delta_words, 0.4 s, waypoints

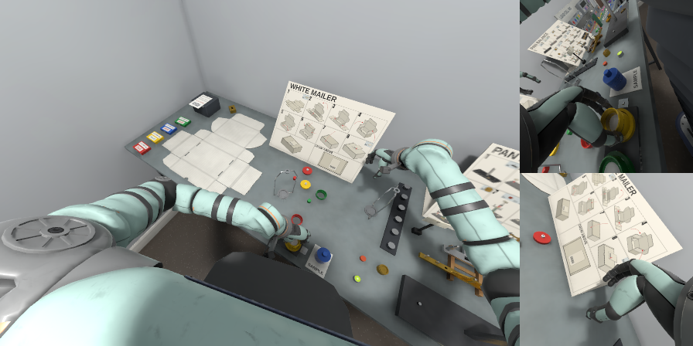R 394 515 377, 0 100 0, 0 0 100, 53, tips 13 6 105, 18 72 105, 3 71 105. L 105 617 155, 0 100 0, -100 0 -7, 38, tips 11 -12 104, 20 -62 105, 3 -63 104. Base. Head 17 52. Camera 655, -2 82 58, 100 2 0

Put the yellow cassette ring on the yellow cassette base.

R left 1 up 1 near 1 open 1t500500500i500500500 L left 1 up 1 near 1 tipaway 0 open 16t501507499i499490500m500490501 B500500500
